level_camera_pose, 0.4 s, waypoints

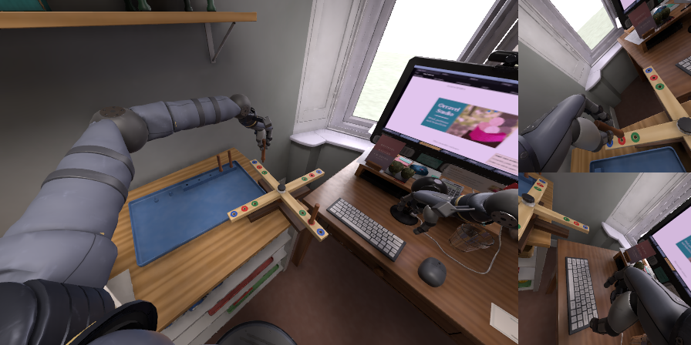R 451 455 288, 0 100 0, 0 0 100, 42, tips 15 8 124, 15 86 125, 7 44 74, -10 40 66, -22 39 59. L 20 409 603, 0 100 1, -68 1 -74, 7, tips 15 -34 125, 24 -54 126, 6 -58 125, -10 -42 58, -22 -41 53. Base. Head 17 43. Camera 639, 0 68 73, 100 0 0
R613614322500600500500500600042t500500500i500500500m500500500r500500500l500500500 L505602401500600501432501426007t500500500i500500500m500500500r500500500l500500500 B500500500 E500500

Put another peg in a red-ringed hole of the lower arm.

L530602397501600501434501425000t501492498i499505498m500505498l500500501
